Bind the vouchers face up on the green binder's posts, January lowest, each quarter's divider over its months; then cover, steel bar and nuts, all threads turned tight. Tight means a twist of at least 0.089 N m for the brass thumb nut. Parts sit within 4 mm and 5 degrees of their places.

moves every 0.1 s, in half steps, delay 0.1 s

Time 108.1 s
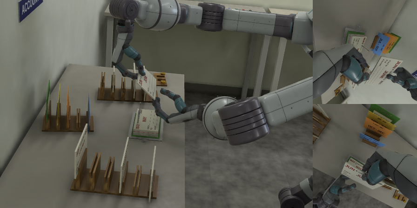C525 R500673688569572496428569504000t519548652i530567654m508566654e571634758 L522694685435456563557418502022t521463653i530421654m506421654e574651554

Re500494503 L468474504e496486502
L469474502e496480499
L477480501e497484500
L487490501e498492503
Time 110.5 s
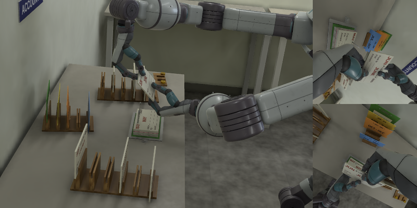C525 R501673689569572496428570505001t519546653i531568655m508567655e571633758 L515688687436451559562422503000t521452652i527433654m506433654e572651558

R496496499t500500499i499501499m500501499 L503502500501500498500
R490490500 L507506500
R476484500499498504500t500496500i499505500m499505500 L513512499500500493500
R460484498500498510500t502495500i501507500m500508500 L516516499499502484500
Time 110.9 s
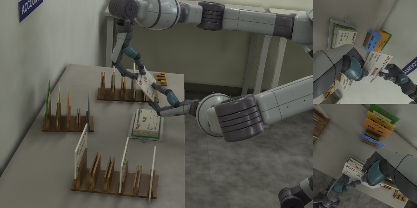C525 R499672689569572496428569504004t519545652i530569654m508569654e570632757 L516689687435451558562421502000t521452652i527433654m506433654e572651558

R442488495500496520500t502495501i503506501m501507500 L514518498498502476500
R427496492499496529500t502498501m501503500 L512518497498502469500
R421506490499494536500i503500501 L511518495497502463500e498460489
R417510492498494540500e498494496 L508516496496502460500
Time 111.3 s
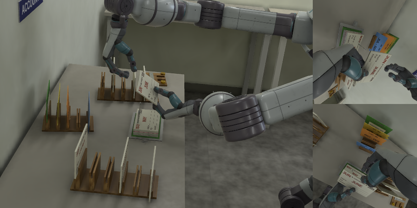C525 R486671687558581497419558502016t521540653i532576655m509576654e569630752 L518694687428463559547412502000t521452652i527433654m506434654e572647556

R418512490500494542500 L508516499496504460500
R415510491500494542500 L508516499496504460500
R417512489498494540500 L507516497496502460500
R415512488497494542500 L506516495494502461500
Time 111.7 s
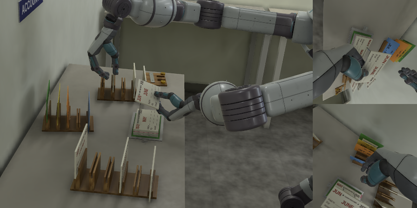C525 R469673686535594499406535498015t521540653i534575655m509576654e568630750 L520698686423485561522402503000t521452652i527433654m506434654e572638554

R417514489498494543500 L505516496495502462500
R418514490498494543500e500516500 L504514498496504465500
R418514490498496540500e501516496 L504510498497502473500
R415514491497496542500e499520492 L503506500497502483500
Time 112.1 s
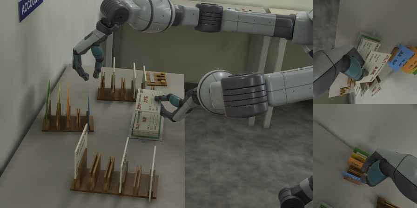C525 R451675683509600499401508493015t521540653i534575655m509575654e567633748 L521702686422505563497400505000t521452652i527433654m506434654e572628554

R417518489497494542500e498528489 L501504498499500492500
R418522490500494542500 Lt504466484i502524489
R430532491499494536500
R444542492499496529500 L500500500
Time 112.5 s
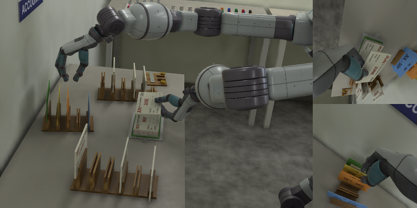C525 R434678681482598498402482489015t521540653i534575655m509575654e567638744 L522703686423510563492401506000t521452652i528433654m506434654e572626554

R464544496498498520500
R484538496
R494522501501500506500
R500512500
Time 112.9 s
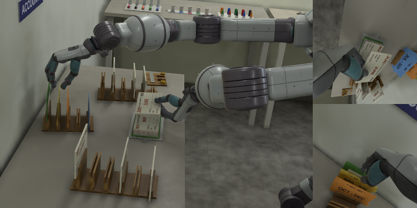C525 R427685680472596496405472488015t521540653i534575655m509575654e567644742 L521703686423510563492401506000t521452652i528433654m506433654e571626554

hold
hold
hold
R502508501499500502500 L497502500497502498500
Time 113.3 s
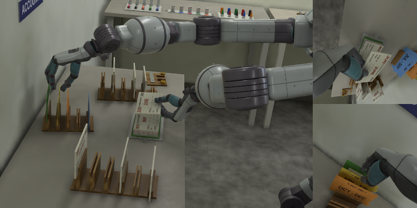C525 R427686680471596497405471488015t521540653i534575655m509575654e567644742 L522703686423510563492400506000t521452652i528433654m506433654e571626554

R503516502 L497506500495502494500
R503528502499500502500 L496510502492500494500
R502532501 L498516503492500494500
R501532498e503512500 L499520502494500495500
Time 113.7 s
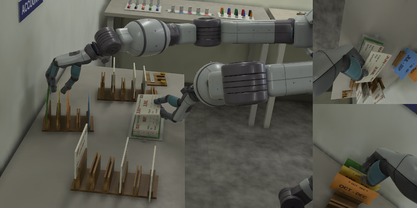C525 R427691681470595496405470488015t521540653i534575655m509575654e568647743 L521705686424516563488401510000t521452652i528433654m506433654e570623557

R500524500e500504500 L498520499
R498512499 L500518500
L500512500
L500506500
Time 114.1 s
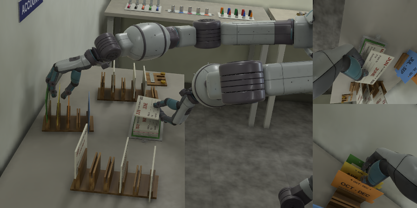C525 R427694681470595496405470488014t521540653i534575655m509575654e568648743 L521709686424517563487401511000t521452652i528434654m506433654e570625558

Rm501501501
hold
hold
R498500499501500491500t500504500i500495500m500497500 L498500503
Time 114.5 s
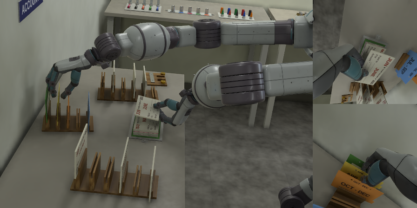C525 R427694681470595496405470488015t521540653i534575655m509576655e568648743 L521709686424517563487401511000t521452652i528434654m506433654e570625558

R496502499504500481500t500505500i500494500m500494500 L498500506
R492500497504500474500t500505500i500493499 L496500505
R494502498503500472500t500505500i500493499m500494499 L496500502
R497498498501500481500t500504500m500494500 L497500498
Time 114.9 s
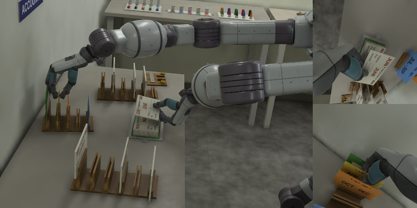C525 R426694681485599498402485488002t521546653i534567654m509569655e565644731 L520709687424517562487401511000t521452652i528434654m506433654e569625559

Rt500504500 L498500496
Rt501506498i499497499m499498499 L499502494
Rt502521492i497491496m499493495 L501500496
R500498500t504533485i496485493m498486491 L502500497
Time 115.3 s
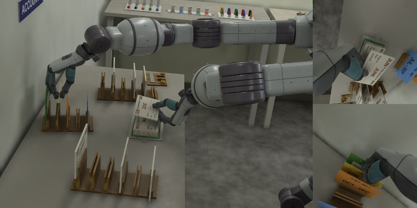C525 R427694681488599498401488488000t521548653i534566654m509566654e564643728 L520709686424517563487401511000t521452652i528434654m506433654e570625558

R498494499t505535483i496483492m498484491 L506500499
R498480499t505535483i496482492m498484491 L506500502
R500464500 L505500504
R500440500m501484491 L502500504
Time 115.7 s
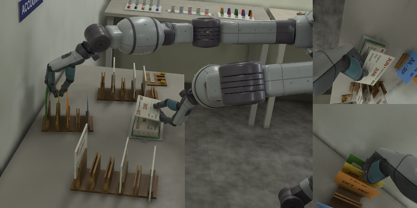C525 R426691680488599498401488488000t520550652i533565654m506566654e564641728 L521709686424517563487401511000t521452652i528434654m506433654e570625558

R499422502 L499500504
R499412502e496448502
R500420500e495454496 L496500502
R499440502i496481491e498466496
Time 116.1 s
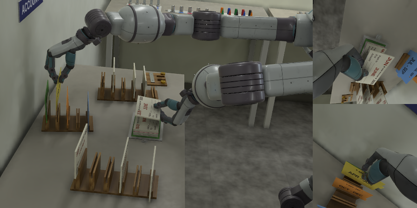C525 R426674681488599498401488488000t520550652i532566654m503565653e564632729 L521709686424517562487401511000t521452652i528434654m506433654e569625558

R500466500 L497500498
R499488502
Rt506534484i503479491
hold
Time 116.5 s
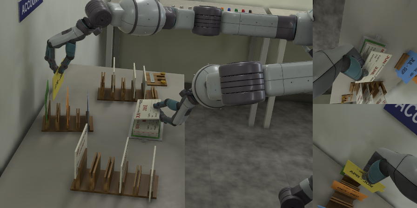C525 R426670681488599498401488488000t519550652i525567654m503563653e564630729 L521709686424517562487402511000t521452652i528434654m506433654e570625558

Rt504534484
hold
R507500500502500497500 L500502500501500496500t501482493i501512495m500506497
R520500502501500491500 L500504500500500490500t499500500i500501500m500501500
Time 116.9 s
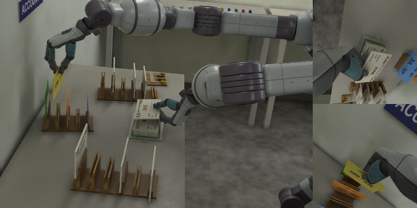C525 R427670681489599499401489488000t519550652i526567654m503563653e564630729 L521709686424518562486402511000t521452652i528433654m506433654e570625558

R545498505500502483500t503533484i503478490 L497506500498500482500t500501500i500499500m500499500
R575500509500506473500 L497508500497500470500i499499500
R597500513500508466500e508492555 L499510502496500465500t500500499m500499499
R607502513501508461500t500534484i497480491e510488554 L499510502497500466500i500499500m500499500
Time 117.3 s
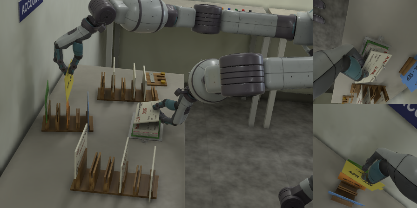C525 R441671682504600499400504491000t521549653i533566654m503564653e565630737 L521711686428531562469406512003t521455653i528431655m506432654e569617561

R609502512500506458500e511488547 L507510500497500473500t500504500i500495500m500495500e495454521
R612502512502506457500 L518510498498502482500t500509500i501490499m500489500e498470513
R612500512502508457500 L527508497t500509501i501490500
R611502513503508455500 L530514497500500497500t500505500i501494500
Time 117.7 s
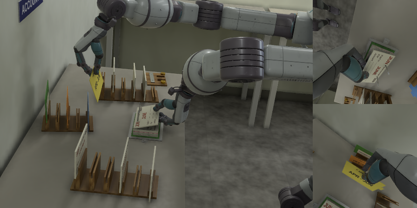C525 R464671685531595499405531496000t520550652i530566655m503564653e567629748 L524714686434541562457411513019t521462653i529424654m506422654e568611563

R611504513501508454500 L527516497t500501501i501497501m500498501
R611506513500508456500e509508529 L524524498i501497501
R607506513500508458500t500533484i499479490m504485492e511510530 L521518498
R602504512502506460500e512508528 L527502500
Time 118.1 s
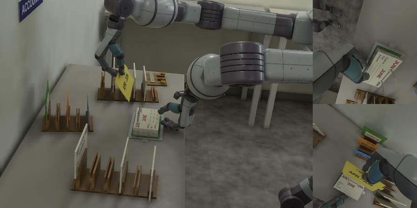C525 R487672687555583497417556502000t519550652i529566654m505564653e569631755 L529717685433541562457411513022t521463654i530420655m506420655e568614562

R585506509500504466500t500533484m502486492e506514519 L528490498501500506500i500501500
R557504506500502476500m497488494e505510513 L518480498502500514500
R528498503499502487500 L504478498504500522500
Rt504534484m499486492 L493478500503500530500
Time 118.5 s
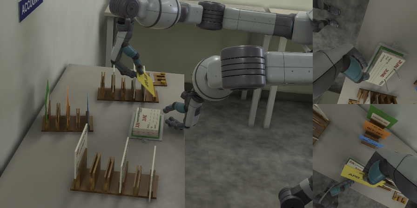C525 R500673689568573496427569504000t516549652i525564653m509566654e571633759 L533714685430535562464407512022t521463654i530421655m506420655e569617559

L487478501505500538500
R500502500501500498500 L489478502505500541500
L490478500507500542500
Ri503481491m502485492 L487476501507500542500
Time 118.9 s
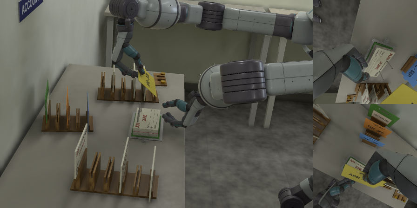C525 R500673689569572496428569504000t515549652i525564653m506565654e571633758 L530708685424514563490401510022t521463654i530421655m506420655e570626556

L486478499507500542500
Ri501482492 L486478499506500543500
Rt504535484i496491496 L486480499506500543500
Ri495496498 L487480501507500542500
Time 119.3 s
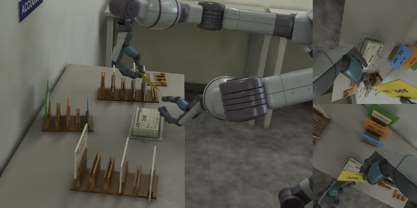C525 R500673689569572496428569504000t516549652i536558652m513567655e571633758 L527703685424490564518402507022t521463654i530421655m506420655e572637554

L484480501507500542500e506548499
Rt506534484i496491495m495482490 L483480500505500541500e505542504
Rt507533484i496488494 L483480500505500541500e504540505
R500500500 L483480500505500541500e504540505
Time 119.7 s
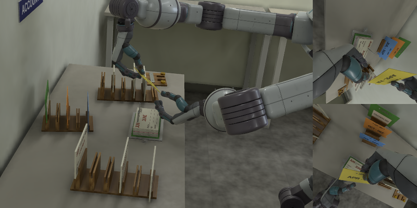C525 R500673689569572496428569504000t514550651i533562653m507568655e571633758 L524697685430467563545411503022t521463654i530421655m506420655e573646554

Rt510533485 L479478502504500535500
L473474503502500524500
L469472502502500514500
Rt512533485i497486494m502481490 L467472501
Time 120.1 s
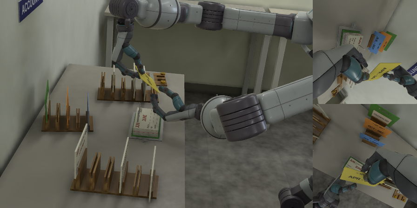C525 R500672689569572496428569504000t513550651i533562653m505567654e571633758 L519691686437454563560420502022t521463654i530421655m506420655e573649555

L472476502
L479482502
Rt513534484 L487490501
hold
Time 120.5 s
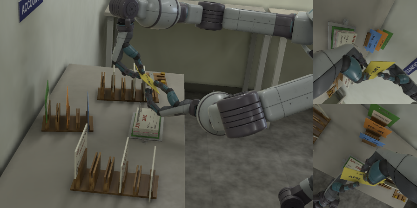C525 R500672689569572496428569504000t514550652i534562653m506567654e571633758 L515687686437453562561421501022t521463654i530421655m506420655e573646555

hold
hold
Rt514534484i496486493m501481489 L504504501
L510508500
L517514500500498500500
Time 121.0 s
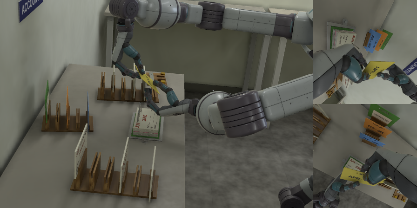C525 R500672689569572496428569504000t515550652i534562653m509567654e571633758 L515688686437453562561421502022t521463654i530421655m506420655e573647555

L523518502497494500500e495510514
L522514511494488501500
Rt514534484i495486493 L516506519491480499500
L506498522490476497500
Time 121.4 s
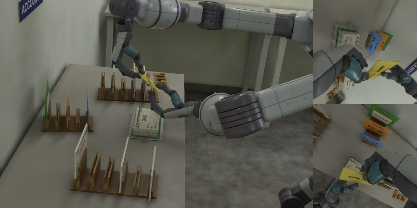C525 R500672689569572496428569504000t516550652i534562653m510567654e571632758 L519691687433456559560421509022t521463654i530421655m506420655e571649560

L498490520490478497500
L486482512493484500500
Rt515534484 L479478505
L481482499
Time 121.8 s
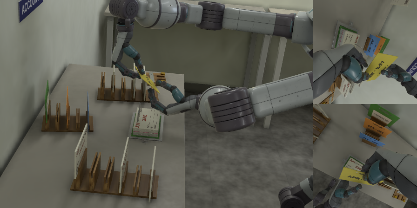C525 R500672689569572496428569504000t516550652i532562653m510567654e571632758 L517688690426459554558421520022t521463654i530421655m506420655e567649567

L486488499
Rt516535484m496480489 L491494499
hold
hold
